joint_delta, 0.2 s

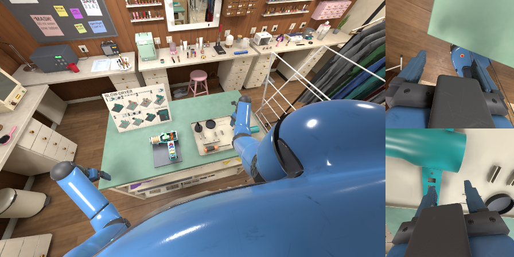R joints 41 32 59 0 -91 131, 488 -570 66, 0 0 -100, -14 99 0, 58. L joints 23 8 105 0 -112 -23, 441 371 121, 1 0 -100, 1 -100 0, 94. Torso joints 827. Base. Camera 95 -30 860, 50 -23 -83, -42 -91 0

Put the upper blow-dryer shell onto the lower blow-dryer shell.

R528542420500538627500 L500500499500500500500 B500500500
